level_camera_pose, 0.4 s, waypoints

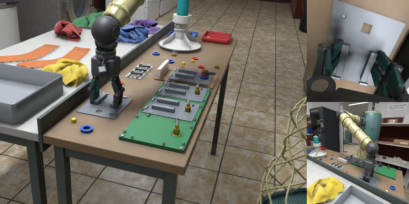R -130 493 1058, 0 100 0, -95 0 31, 70. Camera 515, 2 42 91, 100 -5 0
R468623515500600500405500531070

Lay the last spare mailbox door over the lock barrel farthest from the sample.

R469610513501600500403501524060
